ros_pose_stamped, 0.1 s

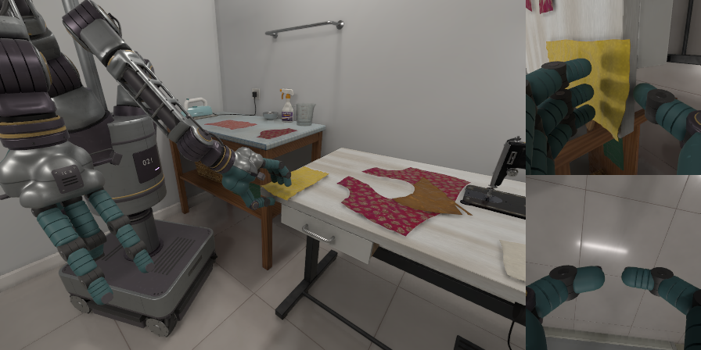R 477 -567 181, 0 -1 -100, 96 -28 0, 20, tips 0 -26 208, 37 164 206, 0 23 211, -37 164 206. L 768 -72 117, 52 58 -63, -30 -57 -76, 54, tips 0 43 232, 37 -41 234, 0 -40 235, -37 -40 235. Camera 943 -834 514, -25 88 -39, 96 27 -2
right_pose: {position: {x: 0.4774, y: -0.5666, z: 0.1812}, orientation: {x: 0.799, y: 0.602, z: -0.001, w: 0.004}}
right_gripper: {position: 0.0204}
right_thumb: {thumb_x: 0.0000, thumb_y: -0.0258, thumb_z: 0.2082}
right_index: {index_x: 0.0368, index_y: 0.1639, index_z: 0.2061}
right_middle: {middle_x: 0.0000, middle_y: 0.0229, middle_z: 0.2109}
right_ring: {ring_x: -0.0368, ring_y: 0.1642, ring_z: 0.2063}
left_pose: {position: {x: 0.7678, y: -0.0719, z: 0.1173}, orientation: {x: -0.868, y: 0.254, z: -0.184, w: 0.386}}
left_gripper: {position: 0.0543}
left_thumb: {thumb_x: 0.0000, thumb_y: 0.0426, thumb_z: 0.2318}
left_index: {index_x: 0.0368, index_y: -0.0409, index_z: 0.2344}
left_middle: {middle_x: 0.0000, middle_y: -0.0400, middle_z: 0.2345}
left_ring: {ring_x: -0.0368, ring_y: -0.0399, ring_z: 0.2348}

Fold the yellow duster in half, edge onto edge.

right_pose: {position: {x: 0.4774, y: -0.5668, z: 0.1811}, orientation: {x: 0.799, y: 0.601, z: -0.001, w: 0.004}}
right_gripper: {position: 0.0208}
right_thumb: {thumb_x: 0.0000, thumb_y: -0.0257, thumb_z: 0.2083}
right_index: {index_x: 0.0369, index_y: 0.1648, index_z: 0.2061}
right_middle: {middle_x: 0.0000, middle_y: 0.0232, middle_z: 0.2110}
right_ring: {ring_x: -0.0369, ring_y: 0.1645, ring_z: 0.2059}
left_pose: {position: {x: 0.7677, y: -0.0738, z: 0.1204}, orientation: {x: -0.867, y: 0.253, z: -0.184, w: 0.386}}
left_gripper: {position: 0.0500}
left_thumb: {thumb_x: 0.0000, thumb_y: 0.0386, thumb_z: 0.2308}
left_index: {index_x: 0.0369, index_y: -0.0378, index_z: 0.2334}
left_middle: {middle_x: 0.0000, middle_y: -0.0380, middle_z: 0.2335}
left_ring: {ring_x: -0.0369, ring_y: -0.0369, ring_z: 0.2338}
